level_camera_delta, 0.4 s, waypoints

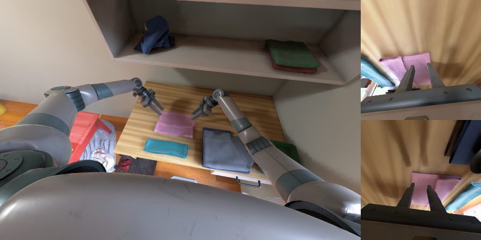R 94 727 484, -53 85 2, -17 -8 -98, 41. L -145 727 525, 51 84 -17, 19 9 98, 41. Base. Head 10 58. Camera 1582, 0 85 53, 100 0 0

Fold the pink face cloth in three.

R500508520501500497500 L512508518503500504500 B500500500
